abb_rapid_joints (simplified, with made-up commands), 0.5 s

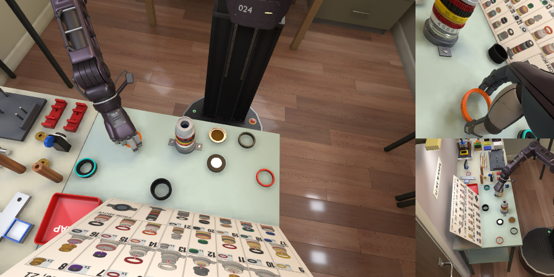R joints 74 75 -100 104 91 -31 -19, 452 -283 32, 0 0 -100, 74 67 0, 48, tips 12 4 105, 20 64 105, 5 65 105, -8 34 50, -18 34 44. Torso joints 665. Base. Camera 712 -69 621, -46 0 -89, -16 98 8
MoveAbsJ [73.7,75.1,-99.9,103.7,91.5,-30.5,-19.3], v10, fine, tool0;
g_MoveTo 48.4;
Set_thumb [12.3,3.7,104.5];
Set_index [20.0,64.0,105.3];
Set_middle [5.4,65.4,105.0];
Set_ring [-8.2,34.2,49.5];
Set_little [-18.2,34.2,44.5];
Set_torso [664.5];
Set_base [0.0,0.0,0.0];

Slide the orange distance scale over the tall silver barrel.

MoveAbsJ [83.9,75.9,-92.4,119.7,82.7,-46.8,3.0], v300, fine, tool0;
g_MoveTo 33.4;
Set_thumb [12.9,10.6,104.6];
Set_index [19.3,58.2,104.6];
Set_middle [5.5,63.5,104.4];
Set_ring [-8.2,35.2,48.5];
Set_little [-18.1,34.3,44.4];
